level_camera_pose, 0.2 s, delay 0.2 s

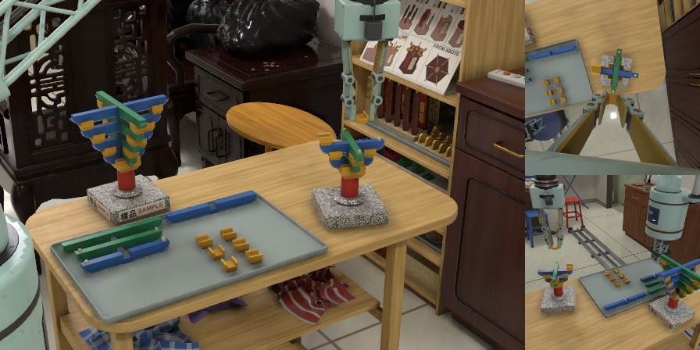R 209 635 1671, -1 100 0, 99 1 17, 27. Base. Camera 923, 0 43 90, 100 1 0
R552659668499600500599501517027 B500500500

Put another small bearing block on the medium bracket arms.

R552660668500600500599500516000
